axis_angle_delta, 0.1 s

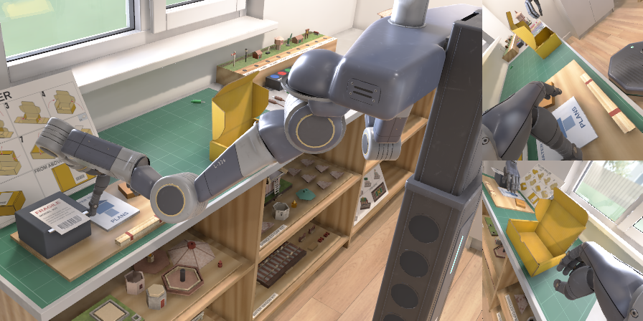R 426 -363 890, 14 27 -95, 78 57 27, 15, tips 15 32 124, 21 62 125, 4 62 125, -12 63 122, -27 65 109. L 534 299 818, -4 -2 -100, 4 100 -2, 96, tips 15 17 121, 21 -108 123, 4 -112 122, -13 -112 119, -28 -109 99. Base. Camera -336 979 1572, 52 -69 -50, -78 -62 6

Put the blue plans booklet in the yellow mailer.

right position: 0.0 0.0 0.0; gripper: 1.6; thumb: 0.0 0.0 0.0; index: 0.0 0.0 0.0; middle: 0.0 0.0 -0.1; ring: 0.0 0.0 0.0; little: 0.0 0.0 0.0
left position: 0.1 0.0 0.0; thumb: 0.0 0.1 0.0; index: 0.0 -0.3 -0.2; middle: 0.0 0.0 0.0; ring: 0.0 0.0 0.0; little: 0.0 0.0 0.0
base: 0.0 0.0 0.0
